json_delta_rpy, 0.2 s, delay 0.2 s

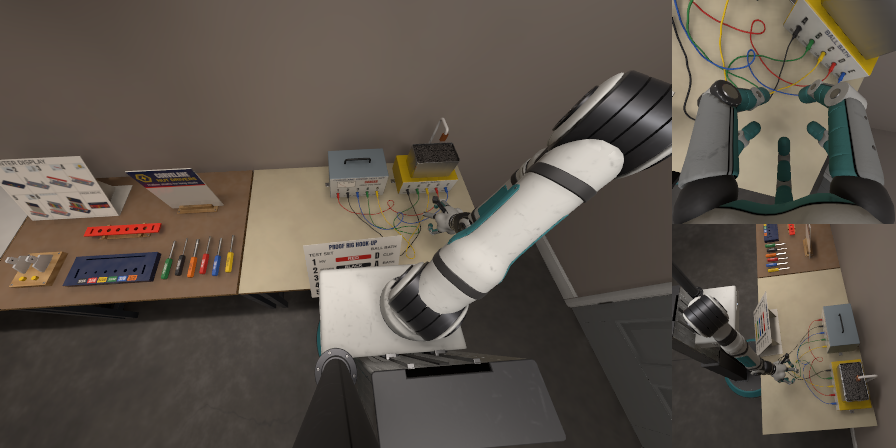R 414 -257 997, 58 -4 -81, -25 -96 -14, 64, tips 0 -40 147, 39 -13 147, 23 32 147, -23 32 147, -38 -12 147. Base. Camera 4 180 1792, 45 -3 -89, -7 -100 0

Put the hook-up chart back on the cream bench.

{"arm": {"position": {"x": 6.8, "y": 10.8, "z": -3.7}, "rotation": {"roll": -1.0, "pitch": 5.4, "yaw": -0.9}}}
